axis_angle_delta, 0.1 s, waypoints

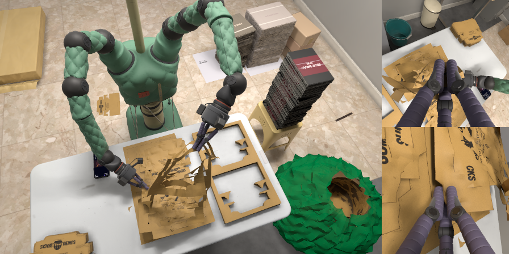R 696 -157 773, 64 58 -50, 37 33 87, 5. L 749 64 1229, 51 -68 -52, -22 -69 68, 5. Camera 1064 -86 1989, -45 18 -87, 30 95 4

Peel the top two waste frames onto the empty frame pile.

right position: 0.0 0.0 0.0; rotation: 0.90 -0.16 -0.41 0.2; gripper: 0.0
left position: 2.9 0.1 1.8; rotation: 0.33 -0.92 -0.23 3.0; gripper: 0.0
